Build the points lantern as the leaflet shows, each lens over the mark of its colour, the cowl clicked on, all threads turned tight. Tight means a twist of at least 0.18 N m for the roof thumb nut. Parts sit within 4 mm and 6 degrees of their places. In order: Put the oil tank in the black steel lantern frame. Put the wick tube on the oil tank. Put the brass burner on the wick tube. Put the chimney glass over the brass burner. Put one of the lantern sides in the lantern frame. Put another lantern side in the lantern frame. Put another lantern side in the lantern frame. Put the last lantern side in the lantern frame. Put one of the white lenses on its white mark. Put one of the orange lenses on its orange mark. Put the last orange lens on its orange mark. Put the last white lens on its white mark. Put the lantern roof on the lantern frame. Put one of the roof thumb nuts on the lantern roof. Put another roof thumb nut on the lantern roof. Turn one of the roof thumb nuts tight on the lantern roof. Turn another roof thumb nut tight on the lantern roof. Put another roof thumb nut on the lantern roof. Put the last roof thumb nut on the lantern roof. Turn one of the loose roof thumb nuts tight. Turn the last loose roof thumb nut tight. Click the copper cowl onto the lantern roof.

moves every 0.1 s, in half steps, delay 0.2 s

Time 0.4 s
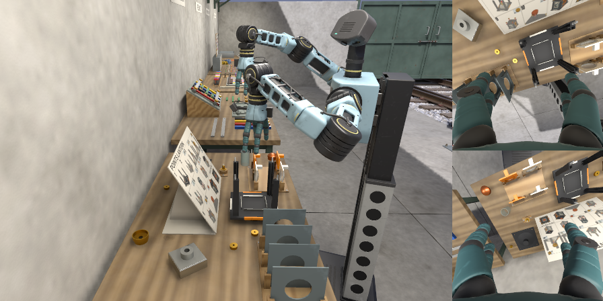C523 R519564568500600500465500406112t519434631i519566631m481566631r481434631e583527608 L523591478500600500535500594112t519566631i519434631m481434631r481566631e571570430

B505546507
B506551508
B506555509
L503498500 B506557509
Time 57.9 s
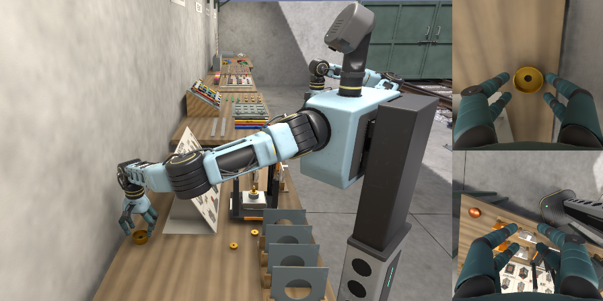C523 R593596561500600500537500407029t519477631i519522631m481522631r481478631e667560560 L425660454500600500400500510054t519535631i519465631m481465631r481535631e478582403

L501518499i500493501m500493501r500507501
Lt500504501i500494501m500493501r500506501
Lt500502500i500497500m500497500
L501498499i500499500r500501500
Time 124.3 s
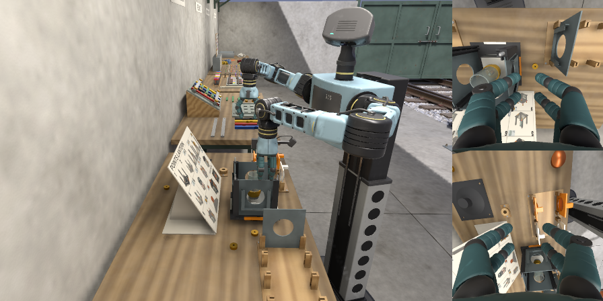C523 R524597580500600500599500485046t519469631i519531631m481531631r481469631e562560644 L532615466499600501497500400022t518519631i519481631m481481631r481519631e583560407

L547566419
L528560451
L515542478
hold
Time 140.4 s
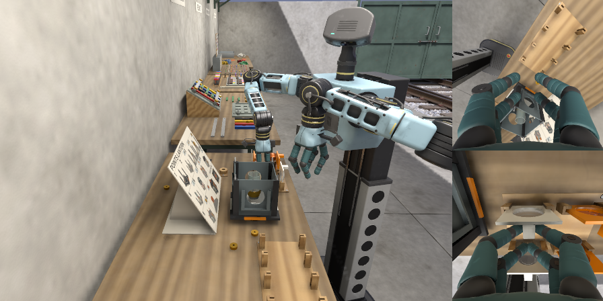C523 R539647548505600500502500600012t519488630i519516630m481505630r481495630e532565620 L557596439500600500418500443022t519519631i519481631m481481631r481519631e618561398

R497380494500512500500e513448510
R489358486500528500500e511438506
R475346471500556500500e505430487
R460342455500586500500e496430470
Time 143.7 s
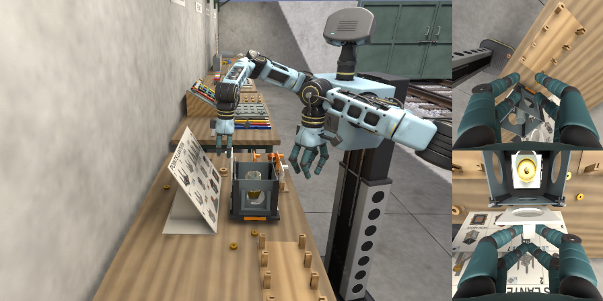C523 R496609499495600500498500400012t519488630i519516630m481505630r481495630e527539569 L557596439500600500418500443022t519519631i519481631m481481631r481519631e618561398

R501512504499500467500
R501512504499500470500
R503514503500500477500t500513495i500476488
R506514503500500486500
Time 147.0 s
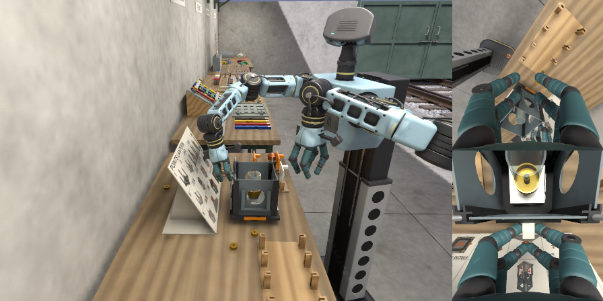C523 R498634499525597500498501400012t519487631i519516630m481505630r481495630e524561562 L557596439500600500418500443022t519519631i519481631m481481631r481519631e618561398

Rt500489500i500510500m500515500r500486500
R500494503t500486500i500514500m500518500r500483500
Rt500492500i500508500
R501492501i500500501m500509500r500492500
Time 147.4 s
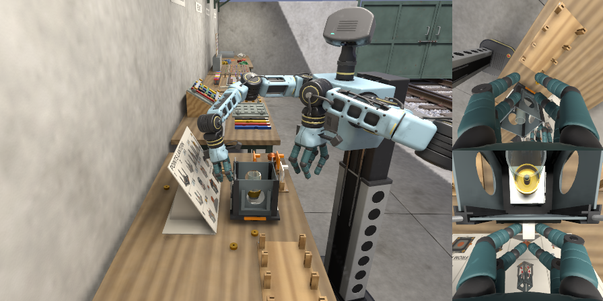C523 R498634499525597500498501400023t519482631i519521630m481510630r481489630e524560562 L557596439500600500418500443022t519519631i519481631m481481631r481519631e618561398

R503486503
R503472503
R503446503i500499500
R503420503
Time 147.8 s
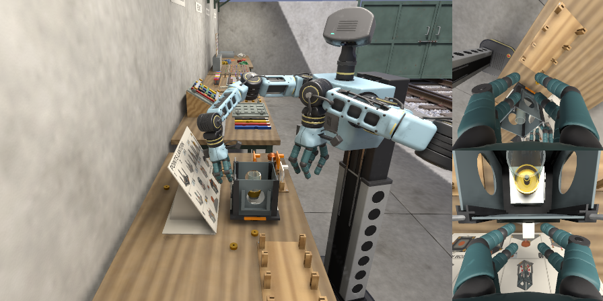C523 R498633499525597500498500400037t519474631i519527631m481525631r481475631e524560562 L557596439500600500418500443022t519519631i519481631m481481631r481519631e618561398

R503402503r500499500
R503400503
R501418504
R503442503
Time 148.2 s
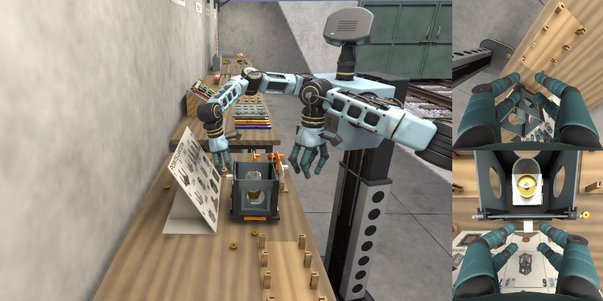C523 R498622499524597500498500400036t519474631i519526631m481526631r481475631e524554564 L557596439500600500418500443022t519519631i519481631m481481631r481519631e618561398

R503468503
hold
hold
hold
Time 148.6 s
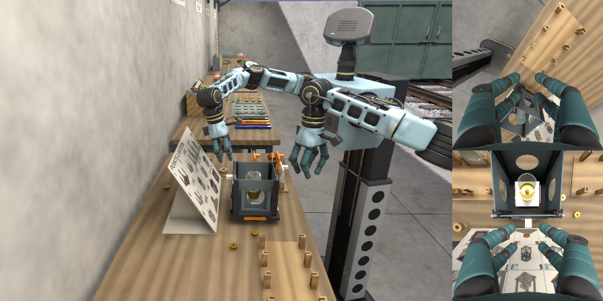C523 R498611499525597500498500400036t519474631i519526631m481526631r481474631e525549564 L557596439500600500418500443022t519519631i519481631m481481631r481519631e618561398

hold
B500502499
B498508497
B496517493
B494527489
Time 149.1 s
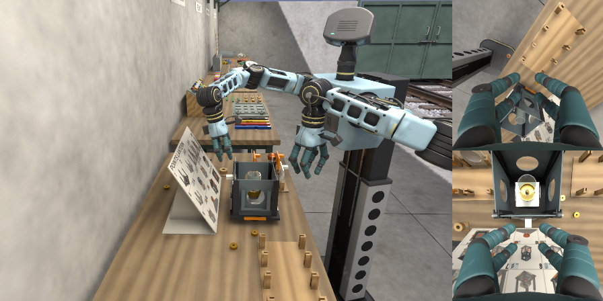C523 R498610499525597500498500400036t519474631i519526631m481526631r481474631e525549564 L557596439500600500418500443022t519519631i519481631m481481631r481519631e618561398

B493536485
B491543482
B490549479
B489554477
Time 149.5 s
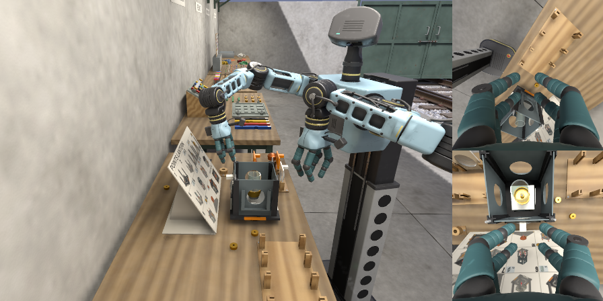C523 R501610494525597499495500400036t519474631i519526631m481526631r481474631e530549557 L558596432500600499416500445022t519519631i519481631m481481631r481519631e619561389

B488558475
B487561474
B487562473
B488562474
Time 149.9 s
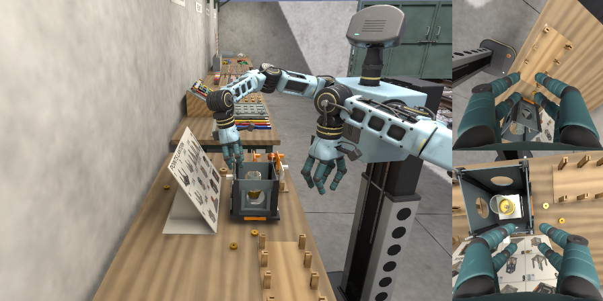C523 R508610481525597498488500401036t519474631i519526631m481526631r481474631e541549543 L561596415500600500413500451022t519519631i519481631m481481631r481519631e619561369

B489560475
B489556476
B489551478
B490545481
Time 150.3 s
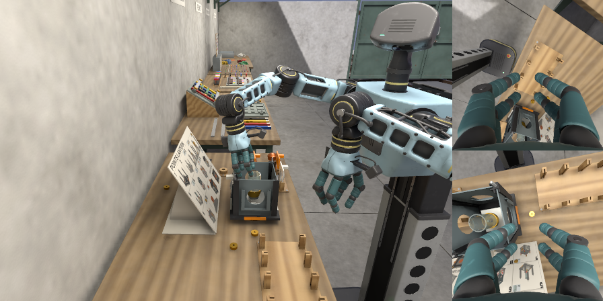C523 R516610465524597496481501402036t519474631i519526631m481526631r481474631e553549524 L563596395500600500409500458022t519519631i519481631m481481631r481519631e617561345

B492538484
B494530487
B496522491
B498512495
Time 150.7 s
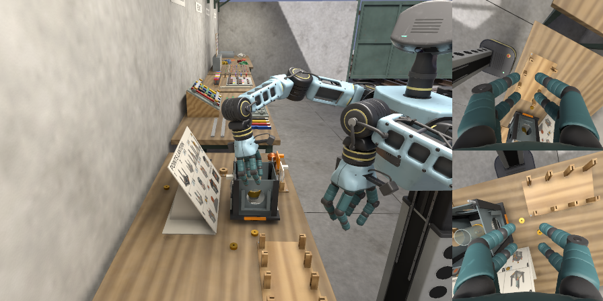C523 R520610453524597494475501403036t519474631i519526631m481526631r481474631e561549511 L564596381500600500407500463022t519519631i519481631m481481631r481519631e614561328

hold
hold
R503498506
hold
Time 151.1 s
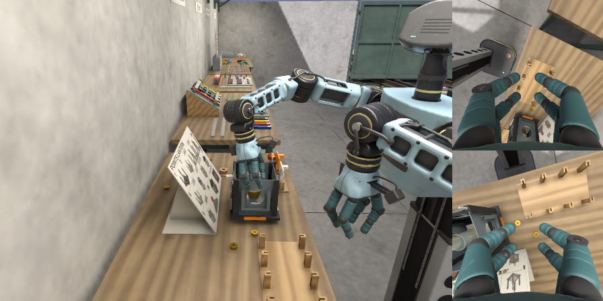C523 R521610449524597494474501404036t519474631i519526631m481526631r481474631e563549506 L563596376500600500406500465022t519519631i519481631m481481631r481519631e613561322

hold
hold
hold
hold
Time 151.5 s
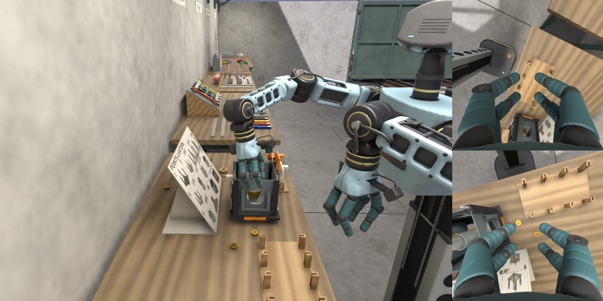C523 R521610450524597494474501404036t519474631i519526631m481526631r481474631e563549506 L564596377500600500406500465022t519519631i519481631m481481631r481519631e614561323

R504498516
R508498531501498501500
R513498560500496503500
R518500588501494504500
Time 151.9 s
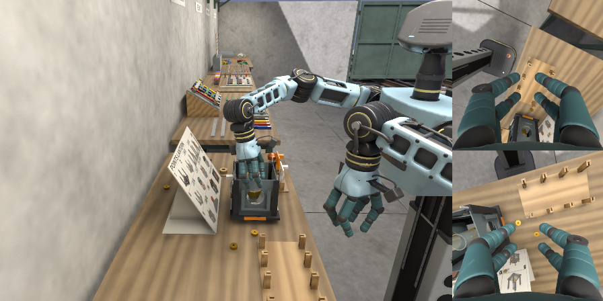C523 R521610450524597494474500404036t519474631i519526631m481526631r481474631e563549506 L564596377500600500406500465022t519519631i519481631m481481631r481519631e613561322

R524500618501494504500
R530498638501494504500
R535498649501492504500
R539498651501492504500
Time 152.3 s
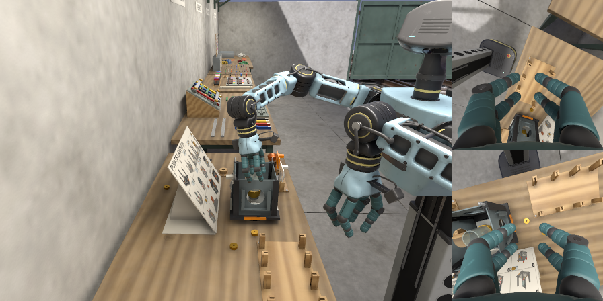C523 R523610462522597495476500403036t519474631i519526631m481526631r481474631e565546519 L564596376500600500406500465022t519519631i519481631m481481631r481519631e613561322

R542498651503492506500
R545498651503492506500
R548500651503492506500
R552500652501490504500
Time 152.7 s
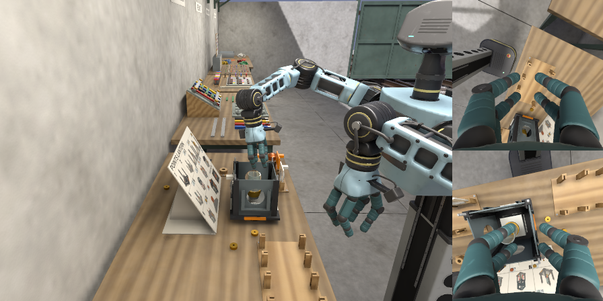C523 R529610486518598496480500402036t519474631i519526631m481526631r481474631e574544541 L564596377500600500406500465022t519519631i519481631m481481631r481519631e614561322

R555500652501490504500e597520595
R559500651501492504500e606524587
R562498651503492506500e612536579
R565500648503492506500
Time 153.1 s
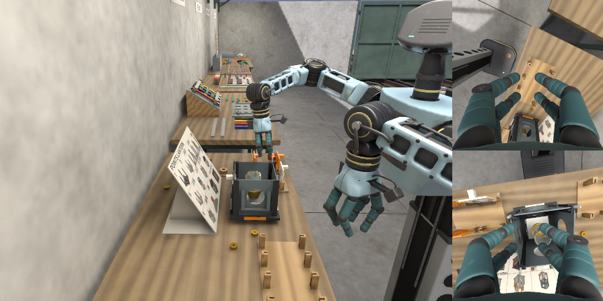C523 R537610511515599497485499401036t519474631i519526631m481526631r481474631e589546559 L564596377500600500406500465022t519519631i519481631m481481631r481519631e614561322

R569506650504492504500
R570516649504492504500
R575540650503492503500
R578564650503492506500
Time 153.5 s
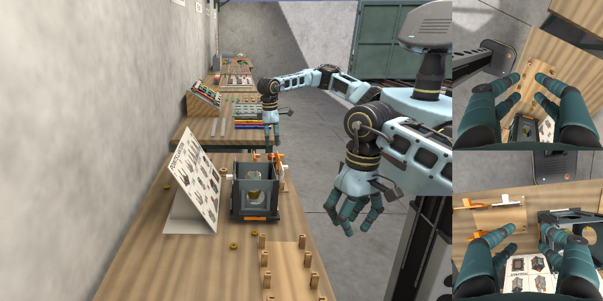C523 R547610536511599498490499401036t519474631i519526631m481526631r481474631e609554572 L564596377500600500406500465022t519519631i519481631m481481631r481519631e613561322

R580594647503492506500
R579612640504492504500e608562497
R571616620e585542490
R557608595504496502500e558520491
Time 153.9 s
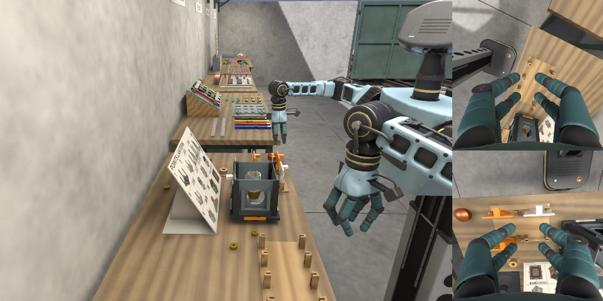C523 R558619560507600498495499400036t519474631i519526631m481526631r481474631e629569576 L564596377500600500406500465022t519519631i519481631m481481631r481519631e613561322

R540582562e535512494
R523558533
R511530514503498500500
hold
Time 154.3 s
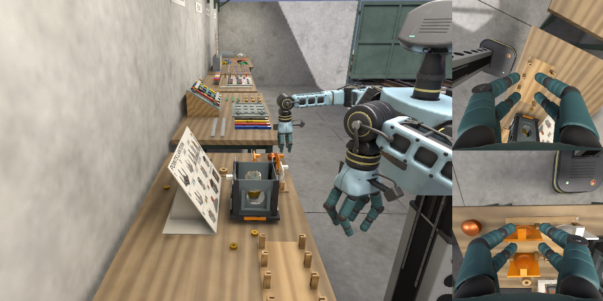C523 R568637577506600499497499400036t519474631i519526631m481526631r481474631e641575575 L564596377500600500406500465022t519519631i519481631m481481631r481519631e613561322

hold
R503500500
hold
hold
hold
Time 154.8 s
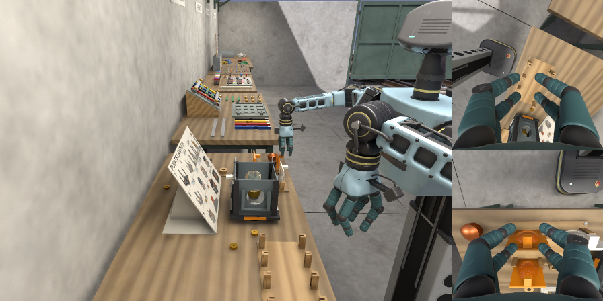C523 R569641579506600500498500400036t519474631i519526631m481526631r481474631e642575575 L564596377500600500406500465022t519519631i519481631m481481631r481519631e613561323

hold
R500498497
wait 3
R500512500t500504500i500496500m500496500r500504500
R497524500500502503500t500504499i500493498m500494499r500506499e491488503
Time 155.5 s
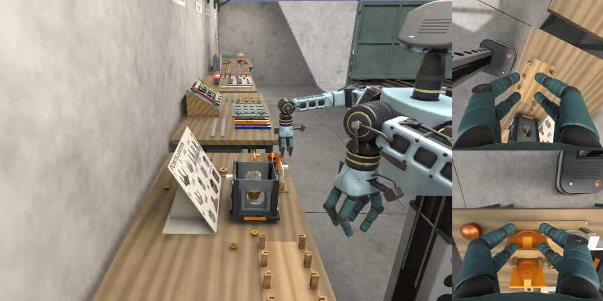C523 R569641579506600500498500400036t519474631i519526631m481526631r481474631e642575575 L564596377500600500406500465022t519519631i519481631m481481631r481519631e613561323

R499530501t500503500i500497500m500497500r500503500
R500526500t500505499i500492498m500493498r500507498
R500516500t500499501i500501501m500501501r500499501
Rt500505499i500491498m500492498r500508498
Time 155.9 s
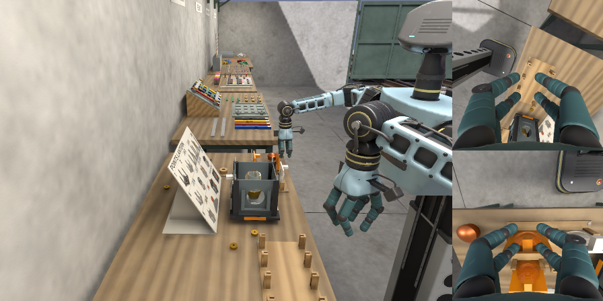C523 R569645579505600500497500400028t519478630i519521630m481522630r481478630e641573575 L564596377500600500406500465022t519519631i519481631m481481631r481519631e613561323

Rt500499501i500503501m500502501r500498501
hold
Rt500497501
hold
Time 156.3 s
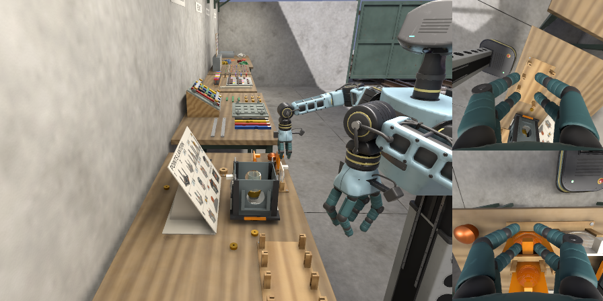C523 R568647579505600500497500400022t519480631i519518630m481518630r481481630e640573575 L564596377500600500406500465022t519519631i519481631m481481631r481519631e613561322

Rt500505500i500496501m500496501r500504501
Ri500496500
Rt500505500i500495500
Rt500505500i500494500m500495500r500505500
Rt500505500m500494500r500506500
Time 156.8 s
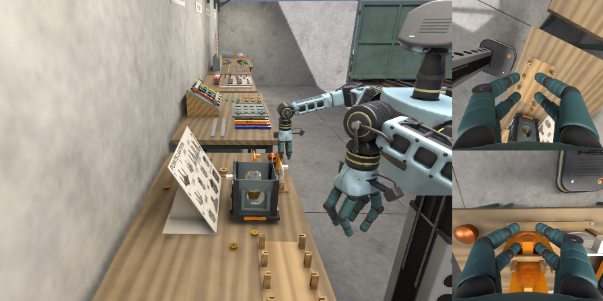C523 R568647579505600500497500400021t519482631i519519631m481519631r481481631e640573575 L564596377500600500406500465022t519519631i519481631m481481631r481519631e613561322

Rt500505500i500495500m500494500r500506500
Rt500505500i500494500m500499500r500501500
Rt500505500i500494500m500500499r500500499
Rt500505500i500495500
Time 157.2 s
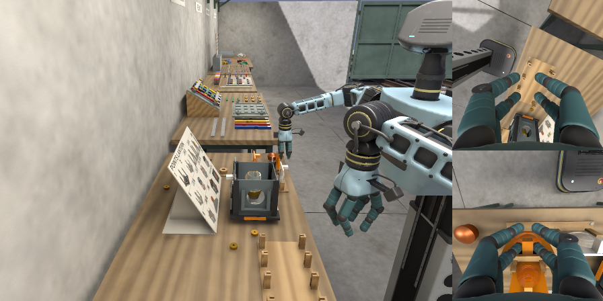C523 R568647579505600500497500400010t519488631i519513631m481515632r481484632e640573575 L564596377500600500406500465022t519519631i519481631m481481631r481519631e613561323

Rt500505500i500494500r500501499
Rt500502499i500496498m500493498r500507498
Rt500506497i500490495m500485495r500515495
R503492500t500506496i500489494m500485495r500515495
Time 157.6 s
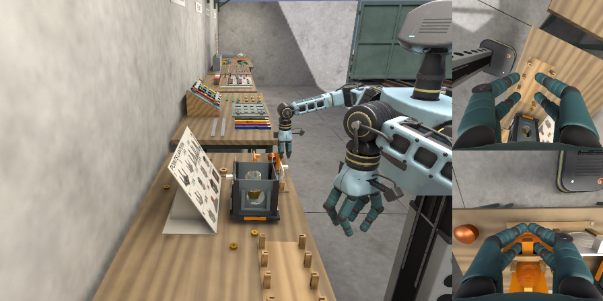C523 R568647579505600500497500400000t519494632i519507632m481516632r481484632e640573575 L564596377500600500406500465022t519519631i519481631m481481631r481519631e613561323

R503482500t500501499i500497498m500493498r500507498
R501460499
R501432499i500498499
R496402493500494500500t500501499i500498499
R488380484500486500500
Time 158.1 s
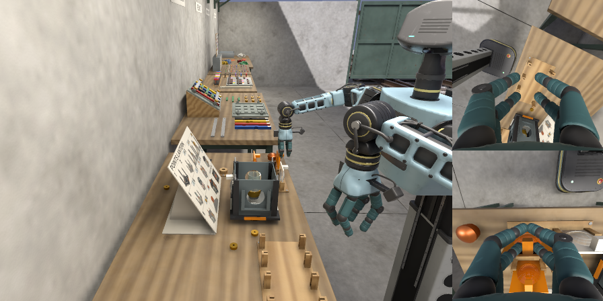C523 R569644579505600500497500400000t519493631i519506630m481515632r481485632e641573575 L564596377500600500406500465022t519519631i519481631m481481631r481519631e613561322

R468366464500470500500
R445358442499450499500i500497499
R423358416499430499500
R406362396501412499500t500502500
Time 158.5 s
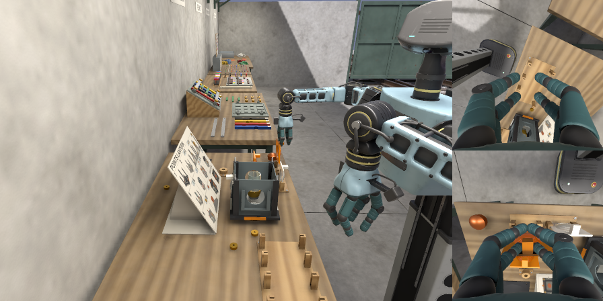C523 R567627577504600500504500400000t519493630i519506630m481515632r481485632e641572575 L564596377500600500406500465022t519519631i519481631m481481631r481519631e613561323

R398376382500400500500
R398398376500394500500e369424476
R402428375500394500500t500502499e375428465
R406456376500394500500e386436457
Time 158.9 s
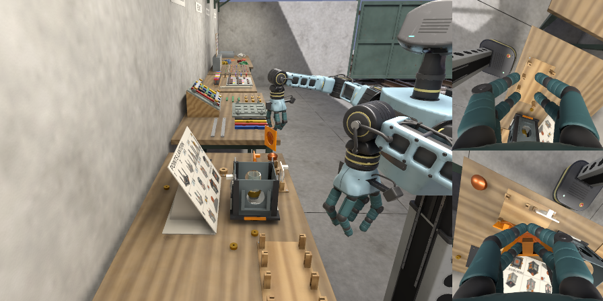C523 R552604562504600503547500412000t519493631i519506630m481515632r481485632e623564576 L563596377500600500406500465022t519519631i519481631m481481631r481519631e613561323

R413480381499396501500e394452450
R420494388499402501500e405464447
R435500404499418501500
R453500428499438501500
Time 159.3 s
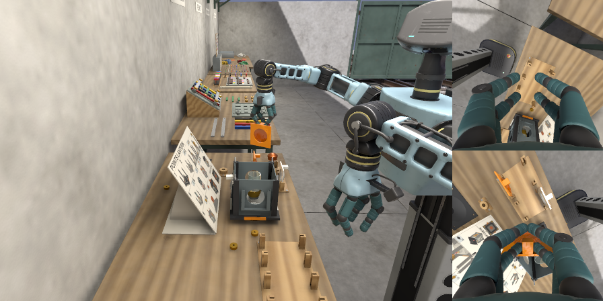C523 R536595542503600505589500455000t519493630i519506630m481515632r481485632e603553570 L564596377500600500406500465022t519519631i519481631m481481631r481519631e613561322

R473510454497460503500
R488524479497478503500
R496544493
R501564499
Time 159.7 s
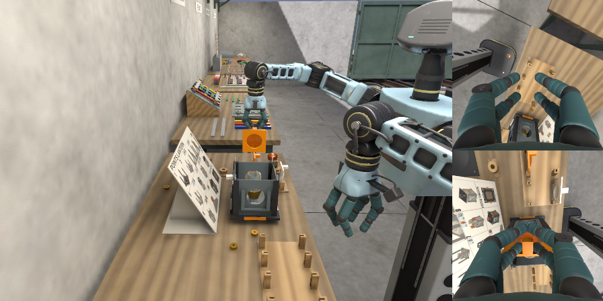C523 R526595528501600506600499494000t519493630i519506630m481515632r481485632e592549563 L563596377500600500406500465022t519519631i519481631m481481631r481519631e613561322

R503568500
R503556500
R503536500
hold
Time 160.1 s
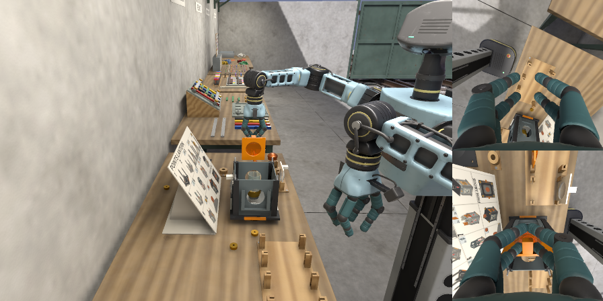C523 R525604527500600505600500498000t519493630i519506630m481515632r481485632e592552563 L564596377500600500406500465022t519519631i519481631m481481631r481519631e613561322

hold
hold
hold
hold
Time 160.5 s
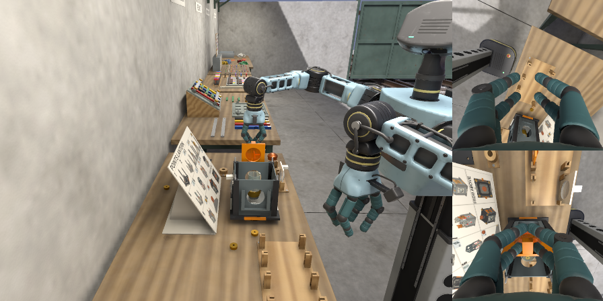C523 R525609527500600505600500498000t519493630i519506630m481515632r481485632e592554564 L564596377500600500406500465022t519519631i519481631m481481631r481519631e613561322

R503500500494500500500
R504504499486500500500
R506508500476500501500
R506512500470500501500
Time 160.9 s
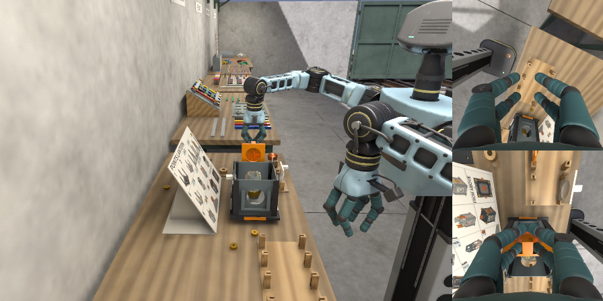C523 R526609527500600503600500498000t519493630i519506630m481515632r481485632e592554564 L564596377500600500406500465022t519519631i519481631m481481631r481519631e613561322

R504514502470500501500
R503514500476500501500
R501512499484500501500
R501512499490500501500
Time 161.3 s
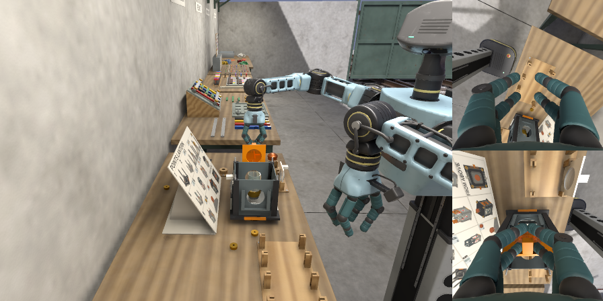C523 R526611527500599488600500498000t519493630i519506630m481515632r481485632e595557566 L564596377500600500406500465022t519519631i519481631m481481631r481519631e613561322

R503512497492500500500
R503514497492500500500
R503514500492500500500
R503514500493500501500
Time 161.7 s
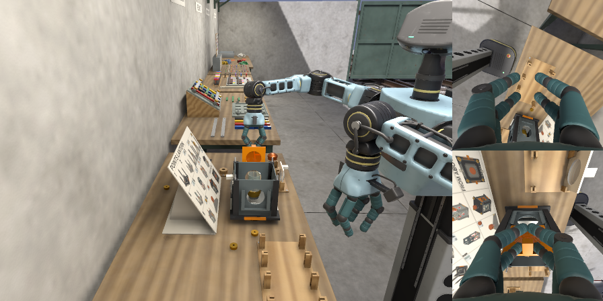C523 R526613526500598481600500498000t519493630i519506630m481515632r481485632e597558567 L564596377500600500406500465022t519519631i519481631m481481631r481519631e613561322

R503512500493500501500
hold
hold
hold
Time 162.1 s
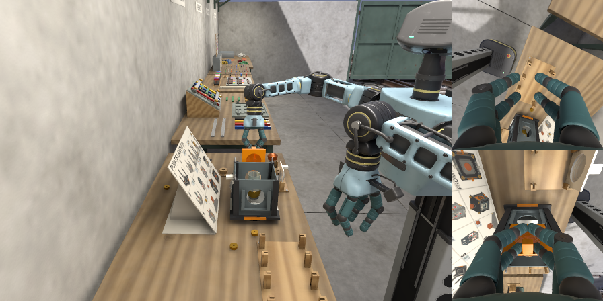C523 R526616526500597477600500498000t519493630i519506630m481515632r481485632e597560568 L564596377500600500406500465022t519519631i519481631m481481631r481519631e613561322

R503502500
R501520499
R501542499
R501562499e496512498
R503570500e490510496
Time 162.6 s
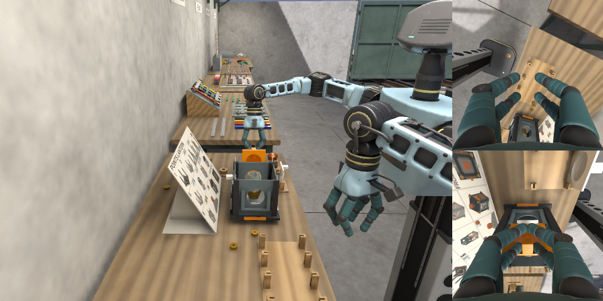C523 R526617526499597476600500498000t519493630i519506630m481515632r481485632e598560568 L564596377500600500406500465022t519519631i519481631m481481631r481519631e613561322

R503566500
R503558500
R503544500
R503532500
